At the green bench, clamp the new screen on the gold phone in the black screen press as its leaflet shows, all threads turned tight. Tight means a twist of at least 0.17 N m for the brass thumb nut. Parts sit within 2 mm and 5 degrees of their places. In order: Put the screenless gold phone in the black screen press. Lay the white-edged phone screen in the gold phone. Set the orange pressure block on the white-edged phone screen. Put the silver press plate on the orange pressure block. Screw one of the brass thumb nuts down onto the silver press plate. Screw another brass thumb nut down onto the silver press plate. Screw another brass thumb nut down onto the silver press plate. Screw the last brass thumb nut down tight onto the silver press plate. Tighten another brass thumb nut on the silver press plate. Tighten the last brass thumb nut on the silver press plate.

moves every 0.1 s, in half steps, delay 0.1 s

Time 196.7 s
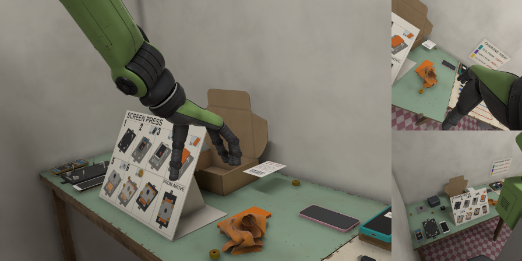C516 R494572424500600500586500551096t515488623i521606624m504606625r487607622e444465379

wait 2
Ri501500500r500489501
Ri502500500m501500500r500458494
Rm502500500r502437467
Rm502500500r503451448
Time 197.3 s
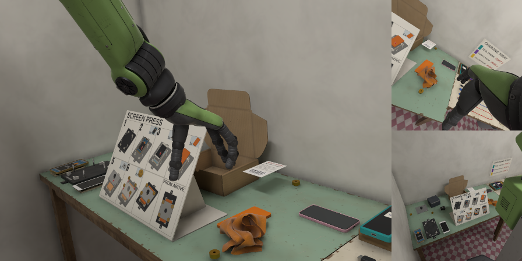C516 R494572424500600500586500551096t515488623i523605624m505606625r487575619e444465379

Ri501500500r502480459
Rr501497481
Rr500499493
Rt500501500i500499500m500499500r500500495
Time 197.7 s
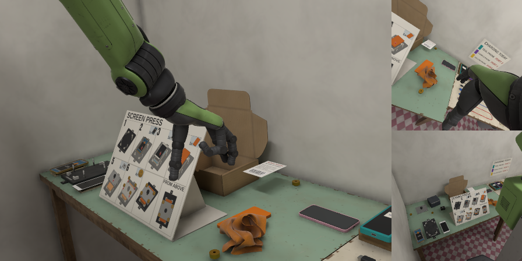C516 R494572424500600500586500551096t515488623i524605624m506606625r490540571e444465379

R489508496t500509501i500492501m500491500
R471520488501502502500t500511501i500492501m500488500
R446536481503502503500t500507501i500493501m500490500
R426548477503504503500t500504500i500495500
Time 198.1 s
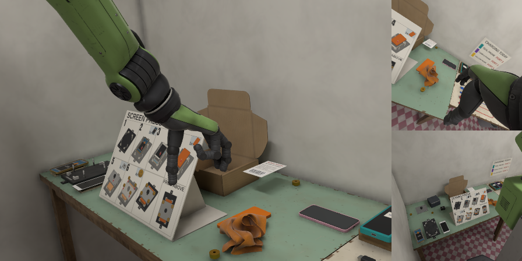C516 R490575422499600501587500550085t515497624i524597625m506596625r490540567e442467377

R414552477504504505500t500505501i500497500r500500499
R409552484504504505500t500512501i500495501m500496500r500500497
R407548491504504505500t500501500i500499500m500499500r500501500
R404544499504504505500t500497499m500501500r500500501
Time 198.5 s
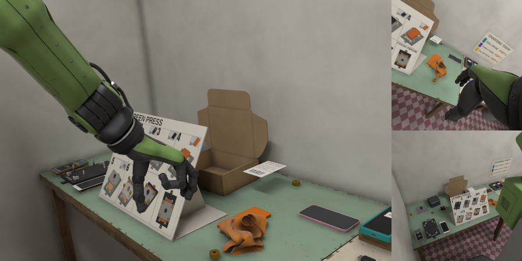C516 R472585418497600503588501548071t515506625i524592626m506592625r490540565e430479365

R402540506504506505500i500502499
R400536513505506503500
R401530520505506503500
R400524529505504503500
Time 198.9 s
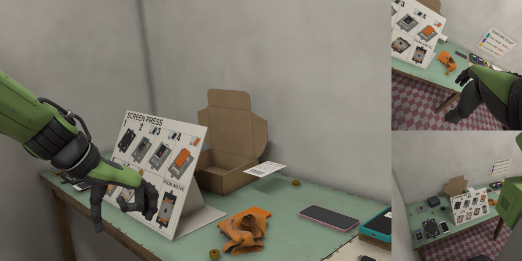C516 R452593420495600507590502544078t515501624i524593625m506593625r490540566e411494357

R401518536505506503500
R404512542505506503500
R406502548505508503500
R409494553505508503500
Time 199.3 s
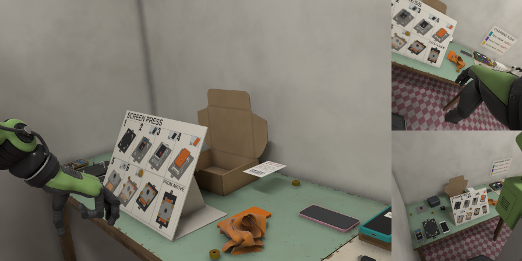C516 R432597428493599511591502541078t515501624i524594625m506593625r490540566e385509356

R424488550505506503500
R445488540504504502500
R470490523
R487496509501502502500
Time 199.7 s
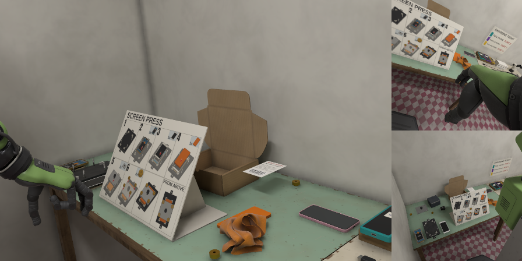C516 R418595438493599514593502537078t515501624i524594625m506593625r490540566e361520364

hold
hold
hold
B500500501
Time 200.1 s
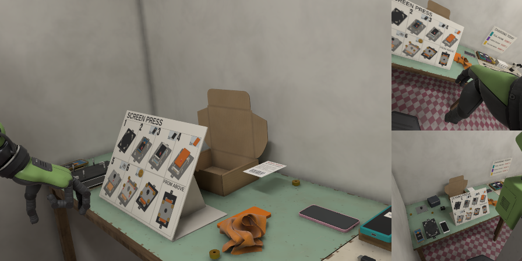C516 R417595438492599514593502536078t515501624i524594625m506593625r490540566e358521366

B501500505
B502500511
B502500517
B503500522
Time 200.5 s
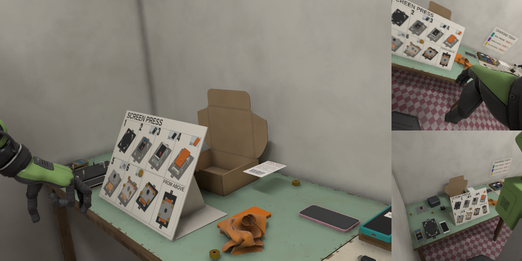C516 R418595440492599514593502538078t515501624i524594625m506593625r490540566e359521366

B504500528
B505500533
B505500538
B506500543
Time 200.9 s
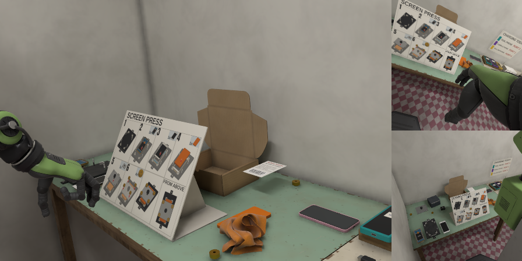C516 R421595448490599514588502547078t515501624i524594625m506593625r490540566e371521369

B507500548
R501498502 B508500553
B508500557
B508501562
